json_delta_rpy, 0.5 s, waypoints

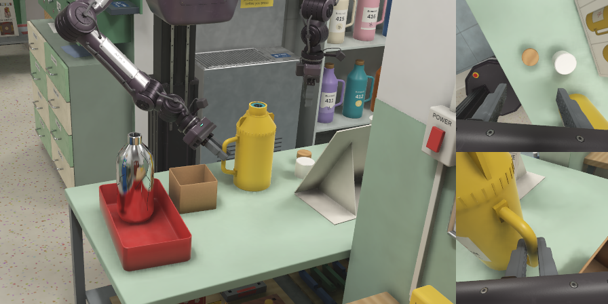R 497 -78 113, 61 58 -54, 69 -73 0, 13. L 425 238 223, 0 0 -100, 89 -46 0, 68. Base. Camera 1995 -844 924, -80 42 -43, 44 90 5

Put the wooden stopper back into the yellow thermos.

{"right": {"position": {"x": 0.5, "y": 0.5, "z": -0.3}, "rotation": {"roll": -0.1, "pitch": -0.3, "yaw": -0.2}, "grip": 0.00}, "left": {"position": {"x": -3.3, "y": 10.7, "z": -121.0}, "rotation": {"roll": 0.1, "pitch": 0.0, "yaw": 9.4}}, "base": {"forward": -0.1, "left": 0.1, "turn_left": 0.0}}
